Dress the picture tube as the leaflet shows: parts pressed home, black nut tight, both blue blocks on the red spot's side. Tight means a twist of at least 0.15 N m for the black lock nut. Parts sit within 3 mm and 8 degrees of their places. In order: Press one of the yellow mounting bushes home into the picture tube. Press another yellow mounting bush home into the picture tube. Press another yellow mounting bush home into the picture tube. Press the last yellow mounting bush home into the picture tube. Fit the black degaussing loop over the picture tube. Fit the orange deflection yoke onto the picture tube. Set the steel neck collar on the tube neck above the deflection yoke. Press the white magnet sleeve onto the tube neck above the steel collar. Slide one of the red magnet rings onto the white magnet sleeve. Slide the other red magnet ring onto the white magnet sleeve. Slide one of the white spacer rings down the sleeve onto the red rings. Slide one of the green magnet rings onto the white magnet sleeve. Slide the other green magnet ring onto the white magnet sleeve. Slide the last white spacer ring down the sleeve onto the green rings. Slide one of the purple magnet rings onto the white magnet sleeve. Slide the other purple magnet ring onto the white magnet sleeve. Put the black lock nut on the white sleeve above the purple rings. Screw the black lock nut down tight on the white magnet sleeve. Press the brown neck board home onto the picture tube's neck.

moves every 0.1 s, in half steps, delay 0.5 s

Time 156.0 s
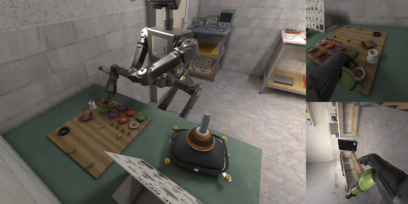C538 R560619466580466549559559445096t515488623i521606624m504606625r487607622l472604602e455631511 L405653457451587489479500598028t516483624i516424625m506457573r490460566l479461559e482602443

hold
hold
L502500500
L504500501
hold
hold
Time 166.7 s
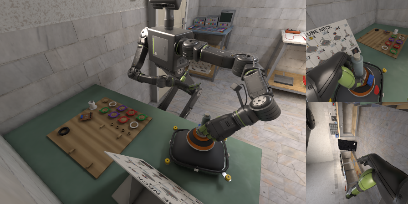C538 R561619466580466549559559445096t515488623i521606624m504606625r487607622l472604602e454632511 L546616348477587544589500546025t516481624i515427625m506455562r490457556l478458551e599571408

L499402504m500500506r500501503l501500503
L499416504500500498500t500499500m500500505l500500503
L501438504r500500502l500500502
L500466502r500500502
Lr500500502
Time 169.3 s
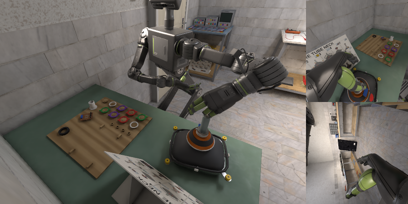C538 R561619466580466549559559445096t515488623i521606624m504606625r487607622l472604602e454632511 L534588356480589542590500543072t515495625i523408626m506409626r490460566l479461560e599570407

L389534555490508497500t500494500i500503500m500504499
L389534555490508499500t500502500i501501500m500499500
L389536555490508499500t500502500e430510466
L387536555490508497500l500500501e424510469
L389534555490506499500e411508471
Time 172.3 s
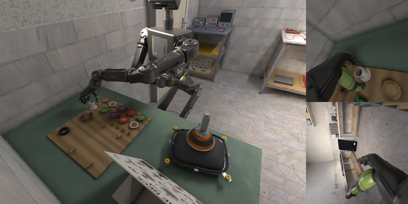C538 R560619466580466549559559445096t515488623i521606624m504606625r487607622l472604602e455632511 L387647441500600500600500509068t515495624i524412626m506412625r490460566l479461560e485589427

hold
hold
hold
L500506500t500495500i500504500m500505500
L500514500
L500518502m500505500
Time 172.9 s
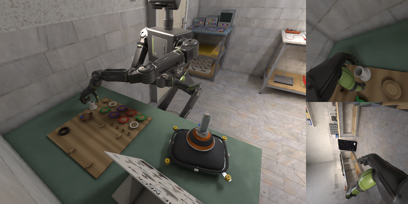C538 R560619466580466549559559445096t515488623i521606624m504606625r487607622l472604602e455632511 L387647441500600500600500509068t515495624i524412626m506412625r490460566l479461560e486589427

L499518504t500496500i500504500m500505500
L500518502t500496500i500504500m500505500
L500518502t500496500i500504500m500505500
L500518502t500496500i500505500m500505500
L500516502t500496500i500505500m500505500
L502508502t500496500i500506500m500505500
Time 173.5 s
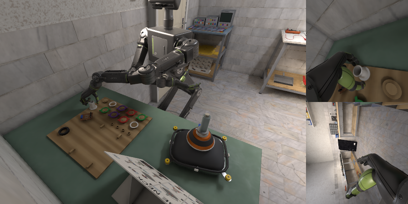C538 R560619466580466549559559445096t515488623i521606624m504606625r487607622l472604602e455632511 L387651440500600500600500509057t515490625i524416626m506418625r490460566l479461560e485591428

L502502502t500496500i500506500m500505500
Lt500496500i500506500m500505500
Lt500496500i500507500m500505500
Lt500495500i500507500m500505500
Lt500495500i500507500m500505500
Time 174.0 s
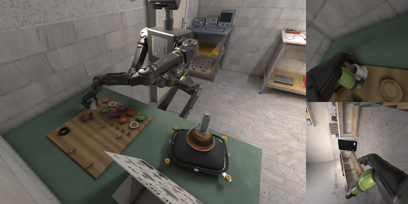C538 R560619466580466549559559445096t515488623i521606624m504606625r487607622l472604602e455632511 L387656441500600500600500509043t515483625i524424626m506426625r490460566l479461560e485593430

Lt500500499i499501500m500503500
Lt500492498i499505498m500503498l500500499
L502494500t501485497i499507498m500505498r500500497l501500497
L508470497t501480496i499510497m500507497
L519442491500498500500r500500497l501499497e515466462
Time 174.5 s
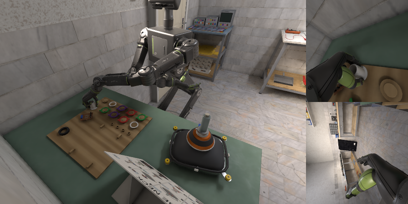C538 R560619466580466549559559445096t515488623i521606624m504606625r487607622l472604602e455632511 L387656440500600500600500509032t515480625i525432626m506433626r490460566l479461560e485594430

L551434471500494500500i498510497m499509497r500500497l501500497
L584440449500490500500t502482496r500500497l500500498
L599444439500488500500r500500497l500500498
L602442438500488500500
L601444440500486498500m500508497r500499497l500499498e590468432
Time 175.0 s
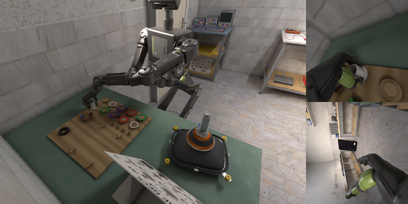C538 R560619466580466549559559445096t515488623i521606624m504606625r487607622l472604602e455632511 L388652440500600500600500510030t515478624i524433626m507433625r490460563l479461557e487590426

L599444439500486498500e591464442
L599444441500486498500
L601444442502486498500r499499499l500499498
L601444442502486498500
L601446440500484498500
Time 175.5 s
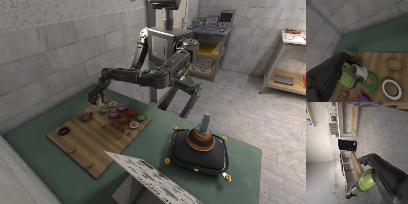C538 R561619466580466549559560445096t515488623i521606624m504606625r487607622l472604602e455631511 L413634423499600499598501521029t515478624i524434626m506434625r491460559l479460554e510582402

L601446442500484498500r500499499l500499499e601472484
L601446442500484498500e604474490
L603448442500484498500e605478501
L603450442500484498500
L601448442498482500500
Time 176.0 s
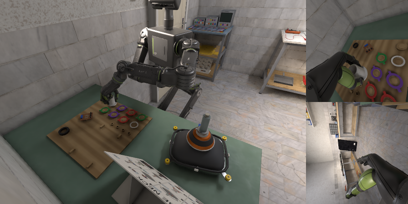C538 R560619466580466549559560445096t515488623i521606624m504606625r487607622l472604602e455632511 L441620406499600500594501535029t515478624i524434626m506434625r490458557l478459551e537575392

L603448444500482500500
L603450446500482498500
L605454444500482498500
L605456444500482498500
L607456444500482498500
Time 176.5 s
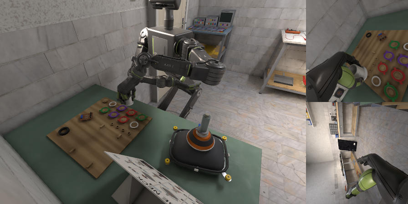C538 R561619466580466549559560445096t515488623i521606624m504606625r487607622l472604602e455632511 L469606389499600500587501549029t515478624i524434626m506434625r490458556l478458550e565570392

L607458444500482500500t500481496r500499500
L607462446500480500500
L609466447498480498500
L609470445498480498500
L609474447500482500500
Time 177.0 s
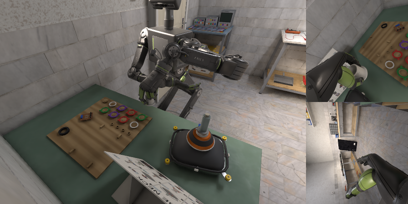C538 R560619466580466549559559445096t515488623i521606624m504606625r487607622l472604602e455632511 L495595374500600500578500562029t515478624i524434625m506434625r490458556l478458550e588569400

L612478447500482500500e536510531
L610488447500480500500e531512527
L604498450500482498500e527510524
L580510463498486498500e523506521
Re502498498 L550520477498490500500e518508519
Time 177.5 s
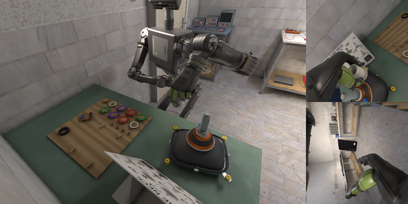C538 R561619466580466549559559445096t515488623i521606624m504606625r487607622l472604602e455632511 L528585357500600500564500577029t514478624i524434625m506434625r490457556l478458550e602571410

L521514491
L504502499
L498498502
hold
hold
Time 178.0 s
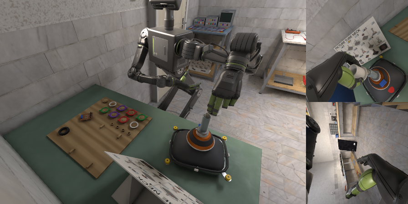C538 R561619466580466549559559445096t515488623i521606624m504606625r487607622l472604602e454632511 L552586345500600500553500585029t514478624i524434625m506434625r490457556l478458550e609573416

Lt502481496
L495498503
hold
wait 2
L478498511
L459500520
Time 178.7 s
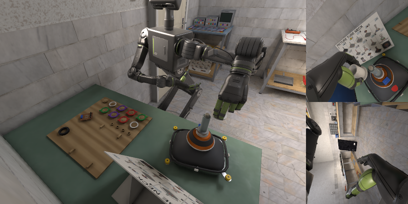C538 R561619466580466549559559445096t515488623i521606624m504606625r487607622l472604602e454632511 L554587344500600500552500585029t514478625i524434625m506434625r490457556l478458550e609574417

L456508522
L467516518
L482516510
L495510503
L500510502
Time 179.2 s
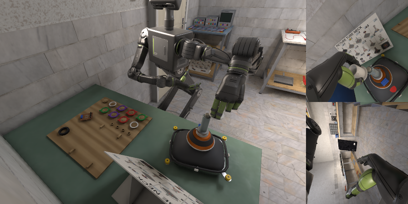C538 R561619466580466549559559445096t515488623i521606624m504606625r487607622l472604602e454632511 L548588347500600500552501585029t514478625i524434625m506434625r490457556l478458550e609573416

L500512502
hold
hold
L498498502
hold
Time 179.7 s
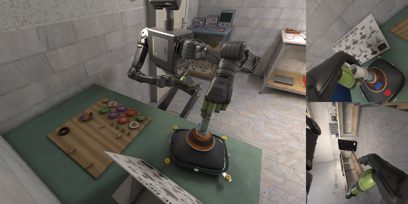C538 R561619466580466549559559445096t515488623i521606624m504606625r487607622l472604602e454632511 L545592349500600500552500585029t514478625i524434625m506434625r490457556l478458550e609573417

L498502502
L498520502
L498540502
L498550502
L498550502
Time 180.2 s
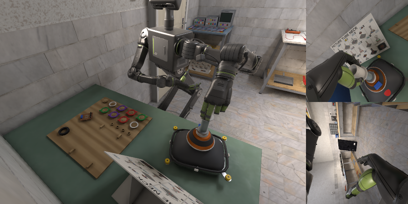C538 R561619466580466549559559445096t515488623i521606624m504606625r487607622l472604602e454632511 L545593349500600500552500585029t514478625i524434625m506434625r490457556l478458550e610573417

L498550502
L498548502
Re502498498 L498538502e503506505
L498526502
L498518502
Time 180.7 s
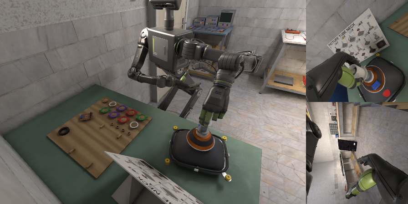C538 R561619466580466549559559445096t515488623i521606624m504606625r487607622l472604602e454632511 L545605348500600500552500585029t514478625i524434625m506434625r490457556l478458550e612573420

L498526502502500500500
Lt503481495i499508498
Li499509498
hold
hold
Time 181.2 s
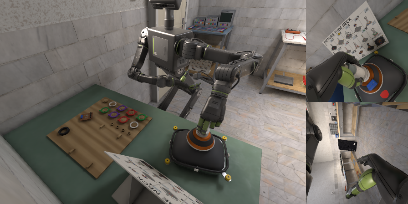C538 R561619467580466549559559445096t515488623i521606624m504606625r487607622l472604602e454632511 L546612348499600498552502585029t514479625i523434625m506434625r490457556l478458550e613574421

L497530504
L497536504
hold
L497534504
L497522504
L497508504
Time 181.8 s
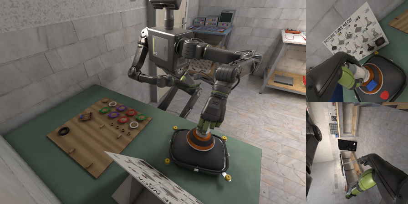C538 R561619467580466549559559445096t515488623i521606624m504606625r487607622l472604602e455632511 L545612348498600498552503585030t513480624i523435625m506435624r490457556l478458550e613574421

L497498504
L497490504
hold
L495490503
hold
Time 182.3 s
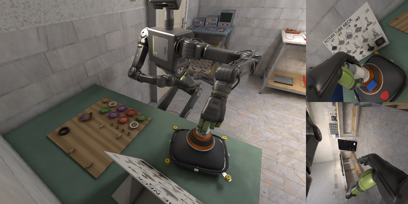C538 R561619466580466549559559445096t515488623i521606624m504606625r487607622l472604602e455632511 L545612348498600499552502585030t514480624i523435625m506435624r490457556l478458550e613574421

Lt502481496i499510497
Lt501486498i499508498m500506498
L495492503t500495499i500503499m500502499
L495494503t500501500i500499500m500499500
Lt500503500i500496500m500497500
L498488502t501504500i500494500m500495500
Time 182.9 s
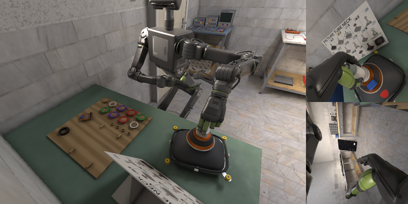C538 R561619466580466549559560445096t515488623i521606624m504606625r487607622l472604602e454632511 L545611348500600500552500585030t514479624i524434626m506434625r490457556l478458550e613573421

L500466502500500498500t501516500i500481500m500480500r500502503l500502504
L502440502t501523500i500474500m500473500r500503504l500501503
L498412502t501516500r500501505l501502505
L487406508t501506499r500501503l501501502
L450452527500496500500m501498500l500500502
L415508547500494500500r500500502l500500502
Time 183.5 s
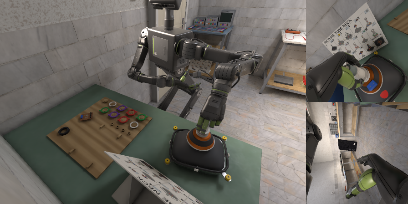C538 R561619466580466549559559445096t515488623i521606624m504606625r487607622l472604602e454632511 L545606349500600500552500585056t514491625i524420626m506420626r490458558l478459552e612573420

L399538554500492498500r500500502
L399548556500492500500r500500502
L401550555500490500500r500500502l500500502
L403552555500490500500r500500502
L403554555500490500500r500500502
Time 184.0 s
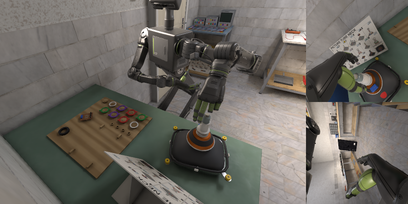C538 R561619466580466549559559445096t515488623i521606624m504606625r487607622l472604602e454632511 L532595355500600500550500587081t515501624i524405626m507405626r490460562l478460557e607572414

L406554553500490502500l501500501e428502453
Re504496501 L406556553500488502500e418500454
L408556554498488500500
L408556554498486500500
L410558554500486502500
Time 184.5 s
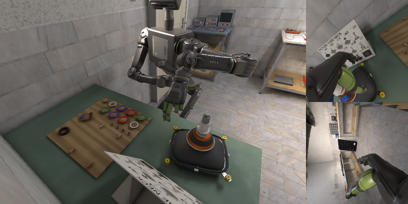C538 R561619466580466549559559445096t515488623i521606624m504606625r487607622l472604602e454632511 L505610370500600500542500591081t515501624i524405626m507405626r490460566l478460559e593572403

L409558556500486502500e386524478
L411558556500486500500e376522489
L409554556500484500500
L409554558500484502500
L411552560498484502500
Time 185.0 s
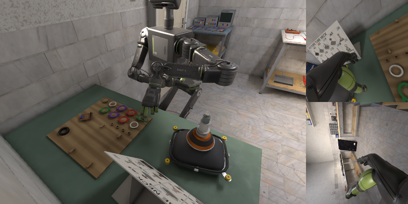C538 R560619466580466549559559445096t515488623i521606624m504606625r487607622l472604602e455631511 L480627385500600499530501595081t515501624i524405626m507405626r490460566l479460559e565575392

L417546559498482500500
L432532551500486500500e408522534
L452518538500490502500
L477506519
L493502507
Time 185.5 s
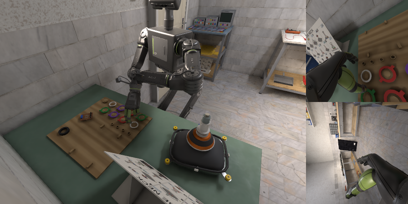C538 R560619466580466549559559445096t515488623i521606624m504606625r487607622l472604602e455632511 L458641399500600498517502599081t515501624i524405626m507405626r490460566l479460559e531584394

L500498502500500500500
hold
L500498502t500493501i500505500m500504500
L500508502
L500518502500502500500t500494500i500504500m500504500
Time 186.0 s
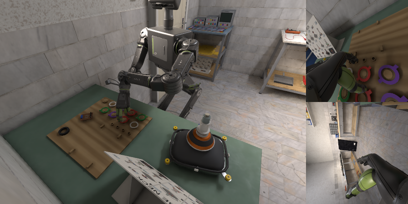C538 R561619466580466549559559445096t515488623i521606624m504606625r487607622l472604602e455631511 L446647407500600498509502600081t515502624i524405626m507405626r490460566l479460559e517588400

L498524502t500496500i500505500m500505500
L498524500t500501500i499500500m500501500
L500522502t500496500i499503500m500503499
L499520504t500501500i500499500m500500499
L500512502t500494500i500503500m500503500r500500499l500500499
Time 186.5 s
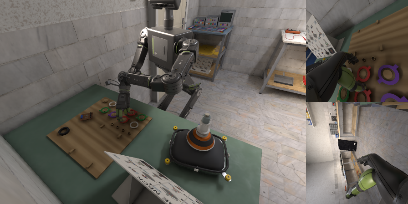C538 R560619466580466549559559445096t515488623i521606624m504606625r487607622l472604602e455631511 L446649407500600498509502600071t515495625i524410626m507409626r490460566l479460559e517589400

Lt500501500i500499500m500500501r499500500l500501500
Lt500494500i500503500m500503500r500500499
Lt500502500i500501500m500501500r500500501l500500501
hold
hold
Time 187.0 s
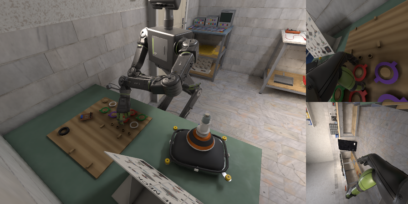C538 R560619466580466549559559445096t515488623i521606624m504606625r487607622l472604602e455631511 L446655407500600498509502600063t515491625i523413626m507413625r490460566l479461559e516592401

L502498502
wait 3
Lt500496500i500504500m500505500
L502498502
Li500504500m500505500
Lt500496500i500505500m500505500
Li500505500m500505500
Lt500496500i500505500m500505500
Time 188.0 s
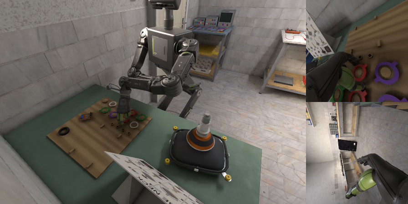C538 R560619466580466549559559445096t515488623i521606624m504606625r487607622l472604602e455631511 L446655407500600498509502600064t515493625i523414626m506414625r490460566l479461560e517592401

Lt500499500i500501500m500501500
Lt500494499i500502499m500502499r500500498l500500498
Lt500493499r500500497
Lt500492499i500503499m500504499r500500497l501500497
Li500504500r500500497
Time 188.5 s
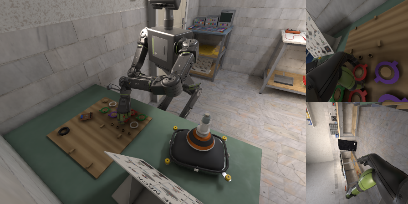C538 R560619466580466549559559445096t515488623i521606624m504606625r487607622l472604602e455631511 L446655407500600498509502600051t515489625i524422626m506423626r490460566l479461560e517592401

Lr500500497l501499498
Lr500500497l500500498
hold
Lr500499498l500500498
L504482501
